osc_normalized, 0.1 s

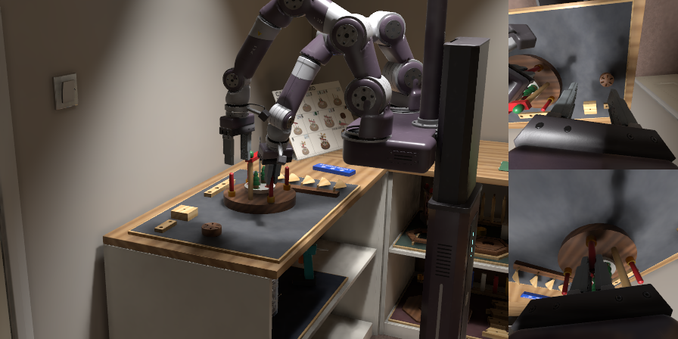R 403 27 119, 25 -25 -94, 70 71 0, 13. L 420 220 231, 0 0 -100, 26 97 0, 57. Base. Camera -410 1840 728, 42 -87 -28, -90 -43 0

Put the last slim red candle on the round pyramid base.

[0.000, 0.000, -0.016, 0.000, 0.000, 0.000, 1.00, 0.000, 0.000, 0.000, 0.000, 0.000, 0.000, -0.21, 0.000, 0.000, 0.000]
